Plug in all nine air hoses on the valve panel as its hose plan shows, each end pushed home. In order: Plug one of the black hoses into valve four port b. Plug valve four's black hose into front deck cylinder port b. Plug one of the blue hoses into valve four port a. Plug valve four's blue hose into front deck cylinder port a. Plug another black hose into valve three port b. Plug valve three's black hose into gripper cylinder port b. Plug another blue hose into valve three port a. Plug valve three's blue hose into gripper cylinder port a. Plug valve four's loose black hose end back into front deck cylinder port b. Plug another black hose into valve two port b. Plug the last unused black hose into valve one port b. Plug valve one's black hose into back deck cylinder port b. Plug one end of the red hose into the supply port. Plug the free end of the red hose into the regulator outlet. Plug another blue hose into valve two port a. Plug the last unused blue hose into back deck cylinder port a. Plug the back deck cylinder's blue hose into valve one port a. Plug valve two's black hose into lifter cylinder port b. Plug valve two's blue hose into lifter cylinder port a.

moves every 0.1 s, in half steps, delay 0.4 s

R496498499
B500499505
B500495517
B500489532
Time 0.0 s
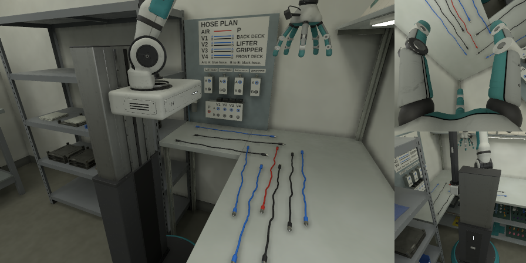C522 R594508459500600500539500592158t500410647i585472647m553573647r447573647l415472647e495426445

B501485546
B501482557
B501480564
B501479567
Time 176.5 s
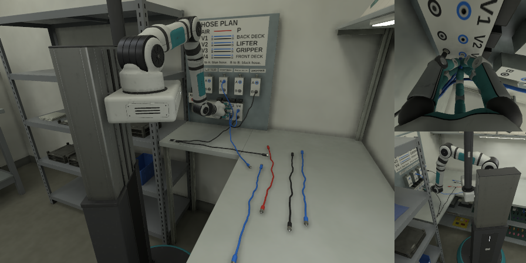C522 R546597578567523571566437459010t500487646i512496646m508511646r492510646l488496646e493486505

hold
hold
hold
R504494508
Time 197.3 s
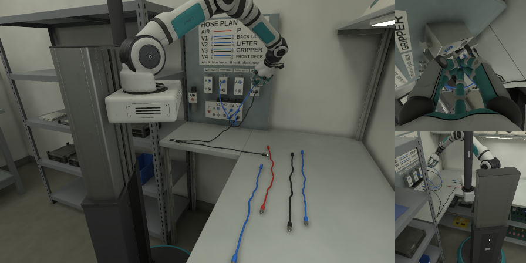C522 R583551561479575562438539432010t500487647i513496647m508511647r492510646l487496647e519460470

R498498499504496498500
R499498504510490497500
R501498508510488497500
R501498506
R500496503
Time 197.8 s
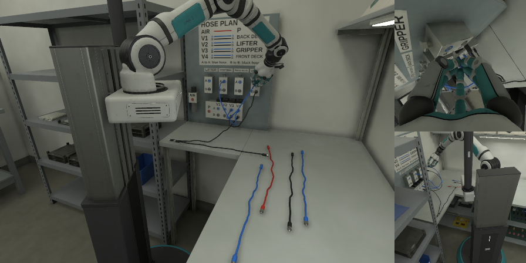C522 R583551561479575563439540432010t500487647i513496647m508511647r492510646l487496647e520461470

R498496503t500500499m485491490
R498498503
R500498503
R500498503507504498500r512503497
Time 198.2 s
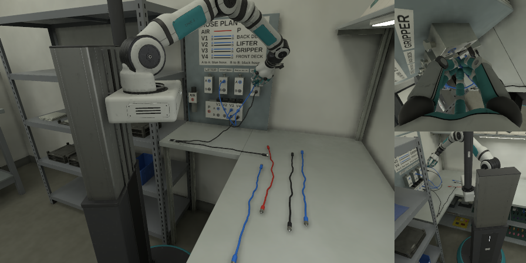C522 R584551563476572565444544430010t500487647i513496647m508511647r492510646l487496647e521464470

R497496500519514492500
R495494496526520489500t500500501m485490490
R496494495528520489500m485489489
R499496494530520487500m485488489
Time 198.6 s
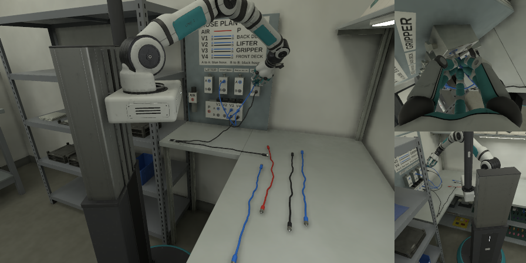C522 R584551564477572565444545431011t500487646i513496647m508512647r492511647l487496647e521464470

R499498494528522486500
R498498496527522487500m485487488r512501496
R497496498528522489500r513500496
R496498499530522487500m485487489
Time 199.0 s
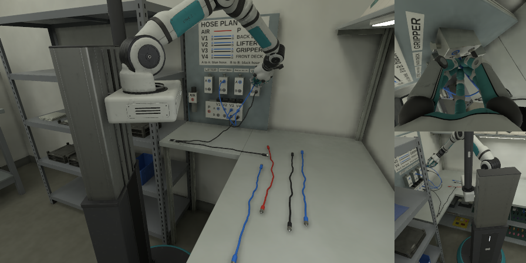C522 R584551564491559580439560448012t500487647i513496647m508513647r492512647l487496647e518456467

R497498500530520487500r513499496
R502498501523516490500
Rr513499496
R502498504504504498500
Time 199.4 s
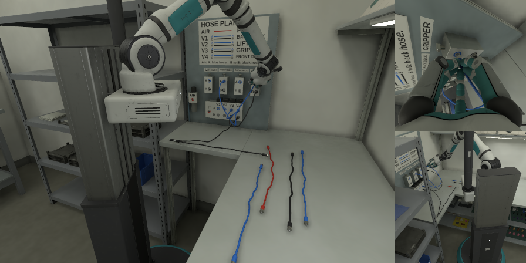C522 R584551563507544589438572469011t500487647i513496647m507511647r492512647l487496647e516454466

Rm487491491
Rr514501496
Rm487492491
R499498504m487493491
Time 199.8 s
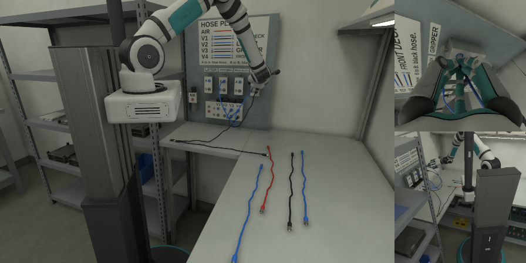C522 R584551562519530593440579487008t500487647i513496647m506508646r491510647l487496647e516455467

R498502503m487493492r515502496
R498504503m488494492
R498504503
R498496506m487494492
R502494511
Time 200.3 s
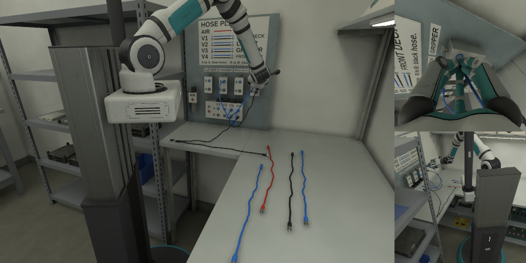C522 R584551562520530593440579488008t500487647i513496647m507508645r491510646l487496647e516455467

R504494515
R506492519m487494492
R508492523m486494492
R509490524m486493492
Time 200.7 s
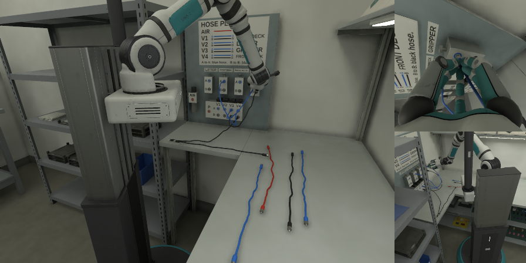C522 R583552562520530593440579487009t500487647i513496647m508509646r492511647l487496647e517455467

R511490526r513498495
R511490526m484492492
R508490526m483491492
Rm482490491r512494494
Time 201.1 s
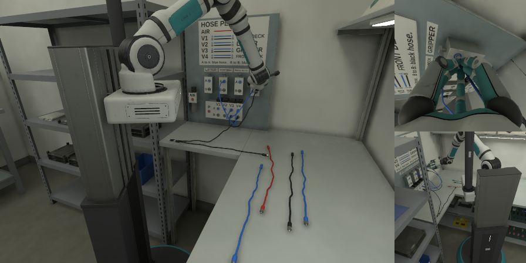C522 R584552563519531593440579487012t500487647i513496647m509511646r494513647l487496647e517456468

R508490523
Rm480488489r512492494
Rm480487488r511491494
Rm479487488r511489494
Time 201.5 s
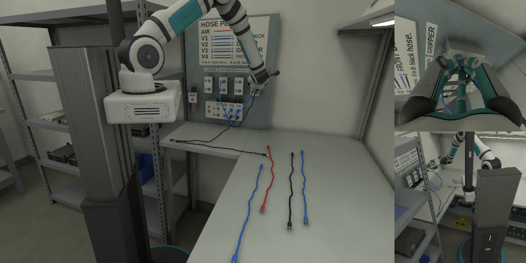C522 R584552564519531593440579486015t500487647i513496647m511513648r495516647l487496647e517456468

Rm478486487r510488494
R505482514m478486486r510487493
R502476504m477486485r510486493
R500476503m476485484r509486492
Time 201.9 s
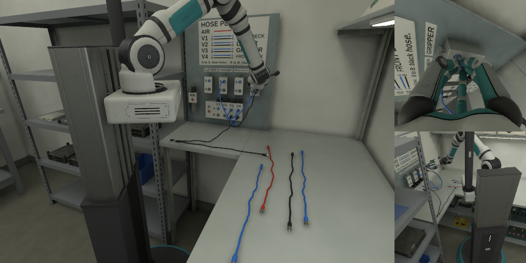C522 R584553564519532593440578486016t500487647i513496647m512514649r496517647l487496647e517456468

R503480510r509485492
R505486516m477487484r509486492
R507488520r510488492
R508486526m478490485
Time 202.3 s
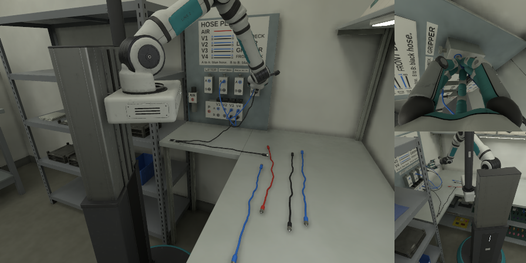C522 R584551563519531593440579486013t500487647i513496647m510511648r494515648l487496647e516454467

R510486530l501500499
R513488532m479492486r513491492
R514488535r514491492l501501499
R512490534m482492488r517494492
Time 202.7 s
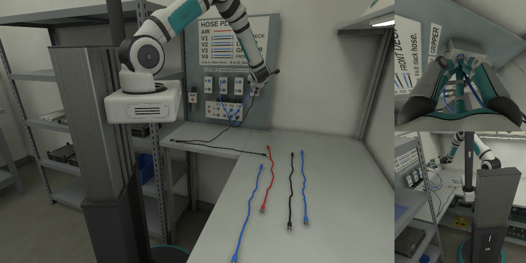C522 R584550563519531593440579486009t500487647i513495647m508508646r491509647l487496647e516454467

Rm484493489r519495492
Rm485493491r521497493
Rm486494492r522498493
Rr523499493
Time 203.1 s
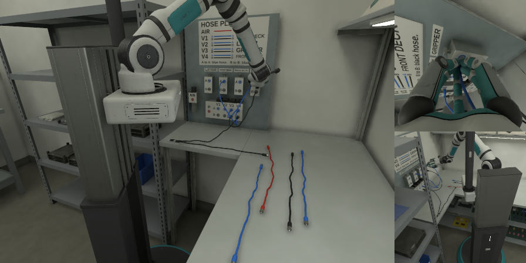C522 R584549564519531593440579486009t500487647i513496647m504508643r485505646l486493647e516455468

R510496530m487494493r524500493
Rm487494494
R507510518m488494495r525501493
R502528504m488494496r526502493
R503530502m490495497r527503493
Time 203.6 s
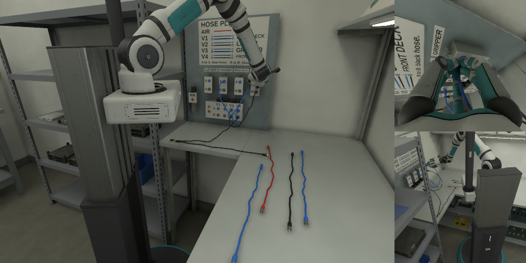C522 R584548564519530593440579487009t500487647i513496647m503508642r485504646l487492647e516455468

Rr526503493
R508500513m489494495r523502493
R508496519m488494494r523502492
R509496524r524503492
